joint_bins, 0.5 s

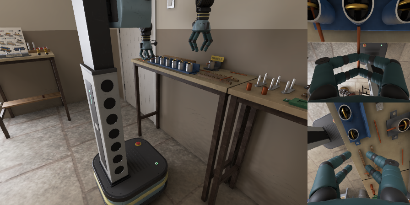R joints 117 50 -125 125 -84 68 -92, 384 -173 961, 0 1 -100, 94 -33 -1, 32, tips 19 -24 131, 19 24 131, -19 24 131, -19 -24 131. L joints 86 65 -121 137 -118 69 -12, 292 205 851, 0 0 -100, -1 -100 0, 0, tips 19 6 109, 19 -6 109, -19 -6 109, -19 6 109. Torso joints 729. Base. Camera -314 -755 1063, 51 74 -43, 82 -57 -1

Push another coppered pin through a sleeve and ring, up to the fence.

128 128 128 128 128 128 128 73 128 128 128 128 128 128 128 128 128 128 128 128 129 125 131 120 134 127 122 0 128 128 128 128 128 128 128 128 128 128 128 128 128 128 128 128
